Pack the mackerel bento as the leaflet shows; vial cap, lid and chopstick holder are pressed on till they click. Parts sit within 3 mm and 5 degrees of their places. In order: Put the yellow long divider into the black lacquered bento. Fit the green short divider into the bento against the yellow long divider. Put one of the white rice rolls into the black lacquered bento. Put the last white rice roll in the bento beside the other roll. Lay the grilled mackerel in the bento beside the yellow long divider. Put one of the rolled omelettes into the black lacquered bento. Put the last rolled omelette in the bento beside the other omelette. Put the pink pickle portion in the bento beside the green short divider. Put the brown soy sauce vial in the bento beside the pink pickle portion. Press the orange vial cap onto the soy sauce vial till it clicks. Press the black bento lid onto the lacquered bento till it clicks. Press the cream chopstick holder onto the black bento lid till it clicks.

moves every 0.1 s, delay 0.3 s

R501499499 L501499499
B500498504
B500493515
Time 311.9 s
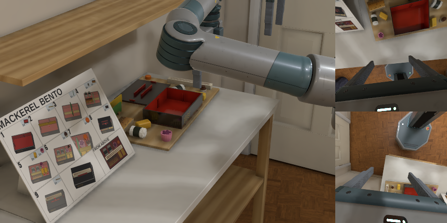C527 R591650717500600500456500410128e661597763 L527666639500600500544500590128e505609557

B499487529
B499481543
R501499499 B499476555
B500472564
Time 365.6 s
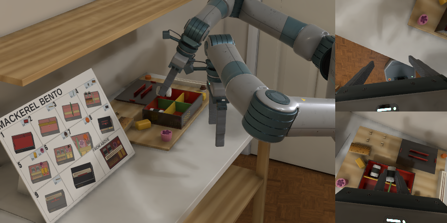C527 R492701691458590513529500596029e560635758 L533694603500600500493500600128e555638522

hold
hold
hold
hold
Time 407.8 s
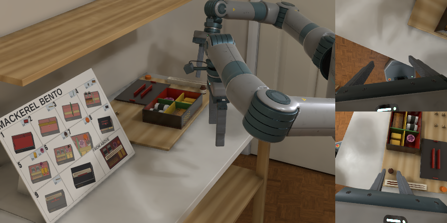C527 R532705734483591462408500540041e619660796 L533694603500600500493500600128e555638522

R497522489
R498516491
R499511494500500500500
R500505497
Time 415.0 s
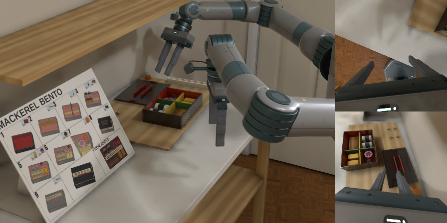C527 R491701741458579456429501570039e602656791 L533694603500600500493500600128e555638521

R488503549502516498500
R492504534502511498500e492495497
R496504519502506498500e492494497
R498503508502503498500e493495497
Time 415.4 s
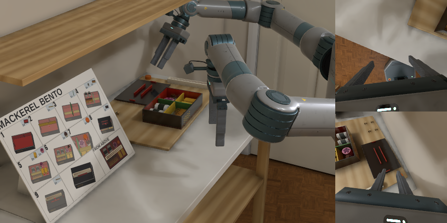C527 R485702763450580467446501584039e603657792 L533694603500600500493500600128e555638521

Re495499498
hold
hold
hold
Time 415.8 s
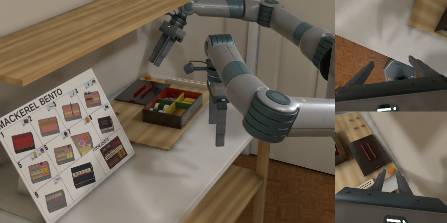C527 R483704772449582473455501589039e602656791 L533694603500600500493500600128e555638521

hold
R500501499
R498505498
R494511496
R491517494
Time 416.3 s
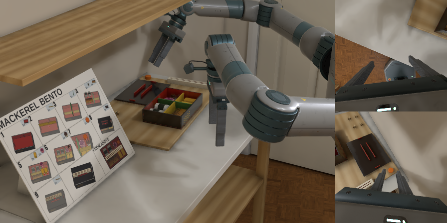C527 R483704772450583474455501589039e602656791 L533694603500600500493500600128e555638521

R489522493
R488524493
R489522493
R490517493501500501500
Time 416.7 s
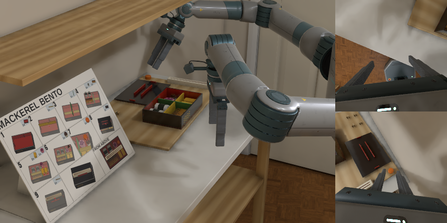C527 R481708771450583474455501589039e600657790 L533694603500600500493500600128e555638521

R494511495
R497506497
hold
hold
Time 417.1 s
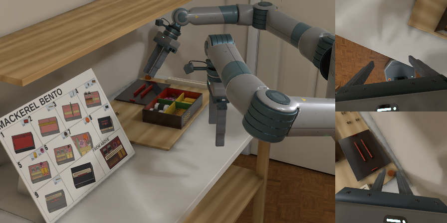C527 R477715769450583474455500589039e596658789 L533694603500600500493500600128e555638521

R500499499
hold
hold
R501498499500500500461
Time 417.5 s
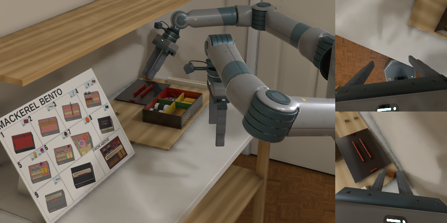C527 R476717768449583475455500589039e595659789 L533694603500600500493500600128e555638521

hold
hold
hold
R501495499
R501489499
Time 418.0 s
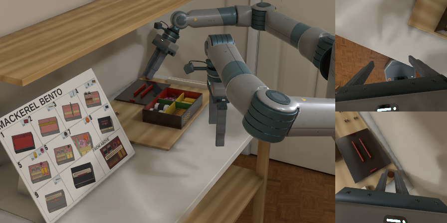C527 R476717768450583475455500589024e595659789 L533694603500600500493500600128e555638521

R501478499499500501500
R502465497499499502500
R506460489498496503500
R512463476499492503500
R519473461499486502500
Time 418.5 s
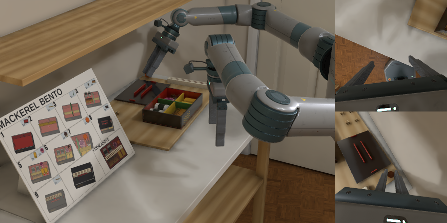C527 R476713768449582474455500589024e595658789 L533694603500600500493500600128e555638521

R525483446499480501500e503495501
R530491436499475500500
R532495432499473500500
R534497430500473500500
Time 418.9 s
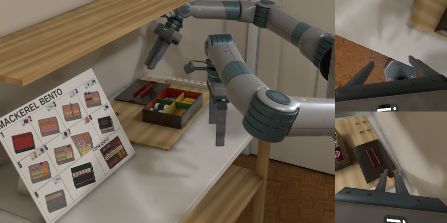C527 R479703760449580469447499585024e598657790 L533694603500600500493500600128e555638521

R535498429500472499500
R534498431500473499500
R532499436500475499500e485496493
R527501448500480499500
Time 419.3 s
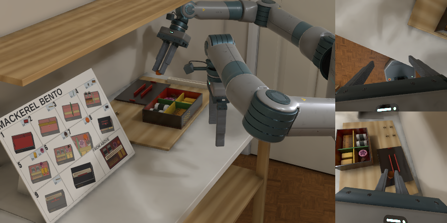C527 R488702742458580457428499569024e599656790 L533694603500600500493500600128e555638521

R519503464501486499500
R512505479502491498500
R506504490
R503503495502498499500
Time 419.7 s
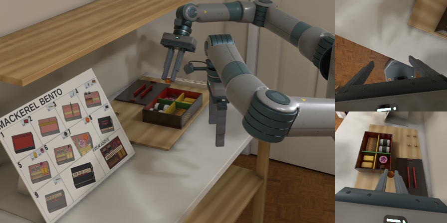C527 R498702720473581448411499545024e595655788 L533694603500600500493500600128e555638522

hold
hold
hold
hold
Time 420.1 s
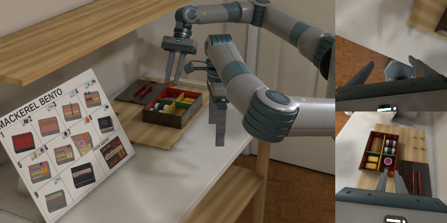C527 R500703717477582448408500540024e593655787 L533694603500600500493500600128e555638522

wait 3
R502499494
R503499487
R505501479
R505503475
R505505480
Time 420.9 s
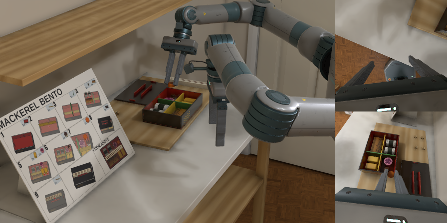C527 R500703716478582448408500540024e592655787 L533694603500600500493500600128e555638522

R503508487
R502509494
R501509497
R501508498
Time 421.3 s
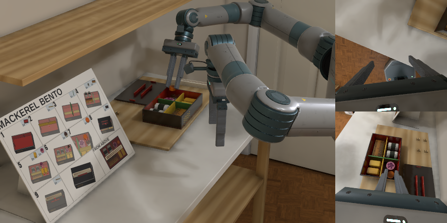C527 R501705709478583448408500540024e591654786 L533694603500600500493500600128e555638522

R501507499
R501507499
R501506500
R501506500
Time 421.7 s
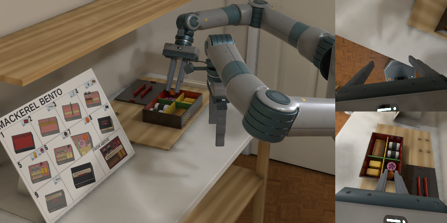C527 R501707708478583448408500540024e590655786 L533694603500600500493500600128e555638522

R501506500
R501507500
R501508500
hold
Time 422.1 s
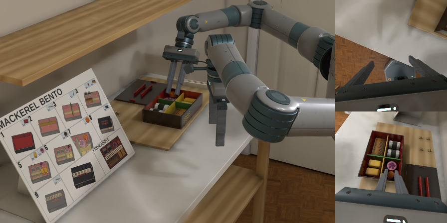C527 R501710708477582448408500540024e590656786 L533694603500600500493500600128e555638522

hold
R501506499
R501505499
R501503500
R501501500
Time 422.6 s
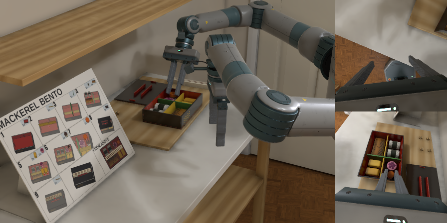C527 R501710708477582448408500540024e591657786 L533694603500600500493500600128e555638522

R501499500
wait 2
R501499499501500500510
R501499499500500500508
R501497499
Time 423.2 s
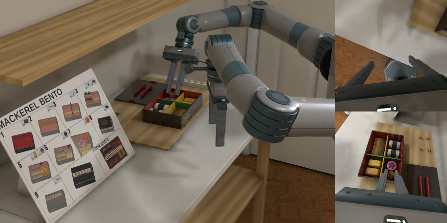C527 R501710708478582448408500540024e590656786 L533694603500600500493500600128e555638522

R501491499499500501500
R501485500498500501500
R497476504495500502500
R491472511494500503500e503495501
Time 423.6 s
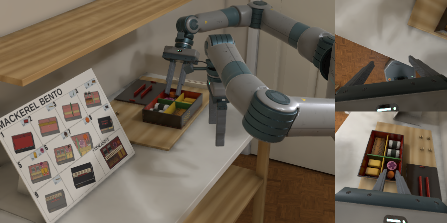C527 R501710708478582448408500540032e590656786 L533694603500600500493500600128e555638522

R481476523494500503500
R471485534
R462494543
R457499548499500501500
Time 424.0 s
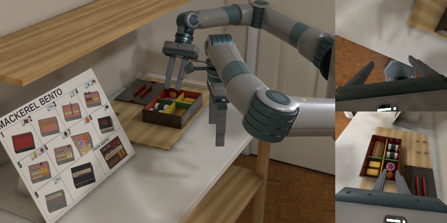C527 R500704710476580445408500540032e592656787 L533694603500600500493500600128e555638522

R456502549499500501500
R459503546499500501514
R468505537
R477506527
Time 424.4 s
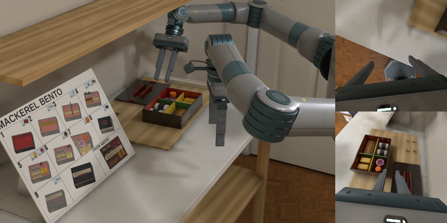C527 R491701720475577442408500539032e588655785 L533694603500600500493500600128e555638522

R487506516
R494504507
hold
hold
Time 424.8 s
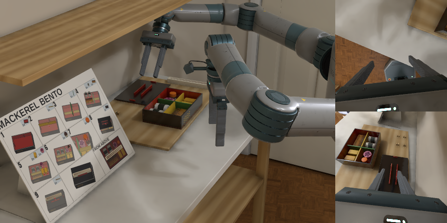C527 R478703735475576440408501539046e580657780 L533694603500600500493500600128e555638522

hold
hold
hold
hold
hold
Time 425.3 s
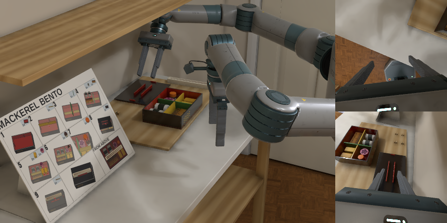C527 R476704737475577441408500539046e579657779 L533694603500600500493500600128e555638522

R501499499
R501500499
R500503497
R499508493
R496515488e493503495
R495521484
R494522483
R495520484
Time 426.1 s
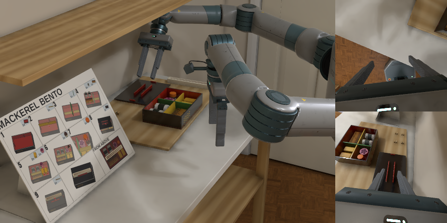C527 R476705737475576441408500539046e578658779 L533694603500600500493500600128e555638522

R496515488
R498509492
hold
hold
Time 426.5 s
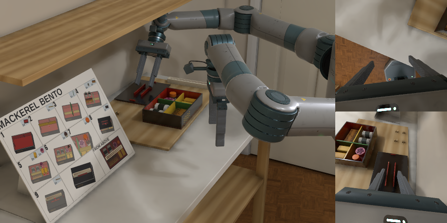C527 R474711733475577441408500539046e576659778 L533694603500600500493500600128e555638521

R501499498
hold
hold
R501499499500499500460
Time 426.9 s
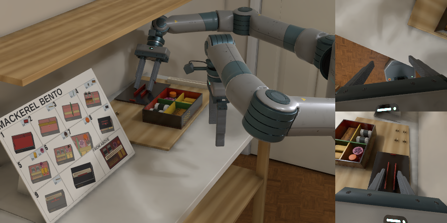C527 R473715730475577441408500539046e575660777 L533694603500600500493500600128e555638521

R501499499500499500460
R501499499500500500467
hold
R501495499
R501490499
R501479499
R502466499
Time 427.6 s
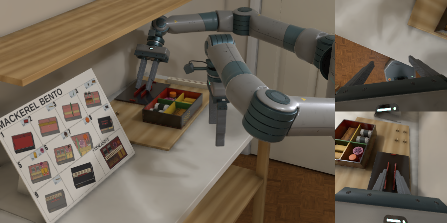C527 R473715730475577441408500539032e575660777 L533694603500600500493500600128e555638521

R504456496498500503500
R506452490496501508500
R510454483494502514500
R515459475492503519500
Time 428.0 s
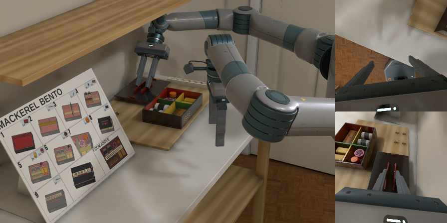C527 R473710730475577441408500539032e575659777 L533694603500600500493500600128e555638521

R521468467493504518500e541503524
R527479458496504514500e535499519
R531492452501502505500e518495509
R535505448505500495500
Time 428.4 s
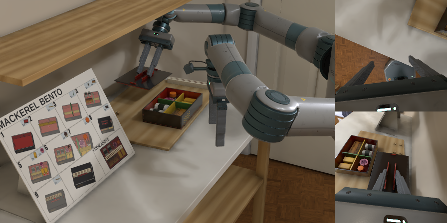C527 R475696726465570438409491541032e583657782 L533694603500600500493500600128e555638521

R535515450506497486500
R533521454506496481500
R527520464504496482500
R519516476502496487500
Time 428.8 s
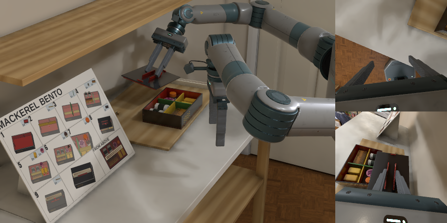C527 R484692712456566439412483545032e591656787 L533694603500600500493500600128e555638521

R511510487
R506506494
R503503497
hold
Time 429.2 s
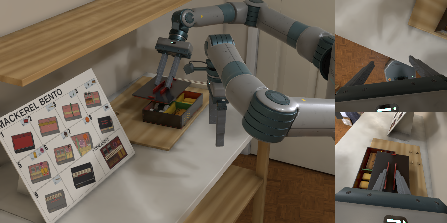C527 R493699699472576441409497540032e585654783 L533694603500600500493500600128e555638522

hold
hold
hold
hold
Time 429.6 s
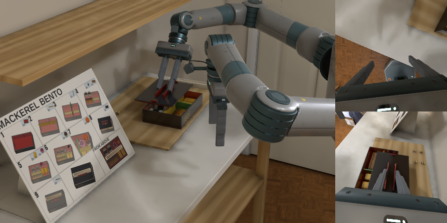C527 R494701698475576440408500539032e584654782 L533694603500600500493500600128e555638522

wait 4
R504498494
R508499488
R514499479501501500500
R519500472
R520500470e496495497
R518501473e496495497
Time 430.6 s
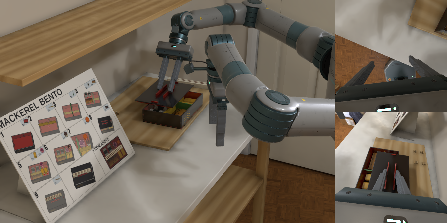C527 R494701697475576440408500539032e584654782 L533694603500600500493500600128e555638522

R513503481
R507505490
R504506495
R502506498
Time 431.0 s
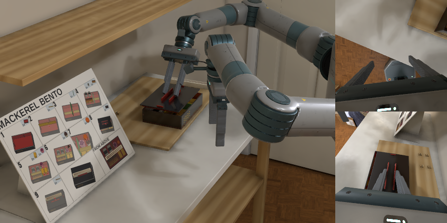C527 R500702688474577441408500540032e583653782 L533694603500600500493500600128e555638522

R502508499
R501508499
R502510499
R502512499
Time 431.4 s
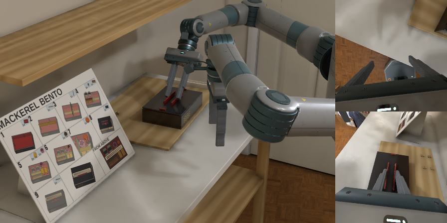C527 R501703686474576441408499540032e583653782 L533694603500600500493500600128e555638522

R501513499
R502513499
hold
hold
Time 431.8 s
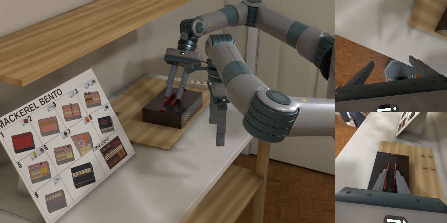C527 R501703686474576441408500540032e583653782 L533694603500600500493500600128e555638522

R502512499
R502511499
R502509499
R502506499
R501503499
R501501499
R501499499
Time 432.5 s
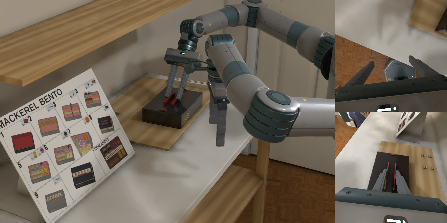C527 R501703686473576440408499540032e583654782 L533694603500600500493500600128e555638522

hold
hold
R501499499501500499512
hold
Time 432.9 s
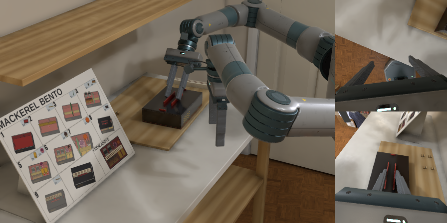C527 R501703686473576440408499540032e583654782 L533694603500600500493500600128e555638522

hold
hold
R501498500
R502495501500501500500
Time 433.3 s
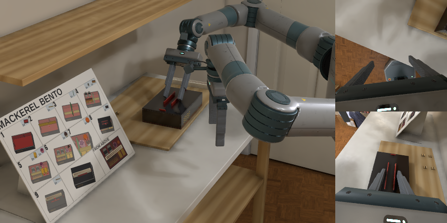C527 R501704686474576441408500540044e583653782 L533694603500600500493500600128e555638522

R503491504500503500500
R505487513501510500500
R508487524501518499500
R512490537502527499500
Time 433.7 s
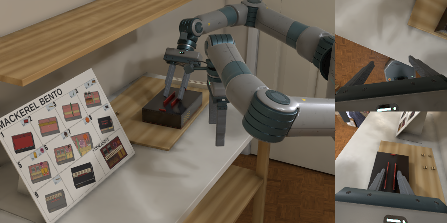C527 R501703686474577441409500541044e583653782 L533694603500600500493500600128e555638522

R516494547502534499500
R518498553502538499500
R519500555502540498494
R519500555501541498500
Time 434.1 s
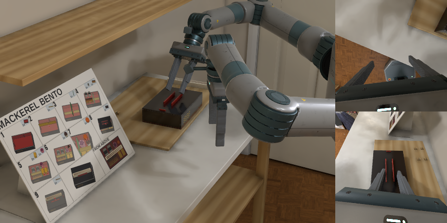C527 R504700694463578449419500558044e590652785 L533694603500600500493500600128e555638522

R520500555501541498500
R521500557501541498500
R522500558501542497500
R524500559501542497500
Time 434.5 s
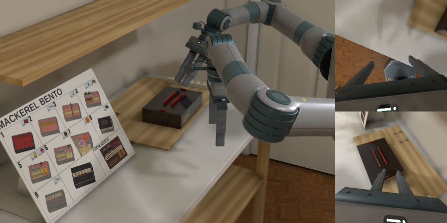C527 R510700712447579470451500587038e604655792 L533694603500600500493500600128e555638522

R524500559501542497500
R524501556501540497500
R523501550500537497500
R518503538500528498500
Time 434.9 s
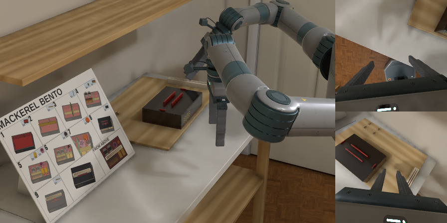C527 R516700729441581493489501599038e612658795 L533694603500600500493500600128e555638522

R513505526500520498500
R508508514
R504509507
R502510502
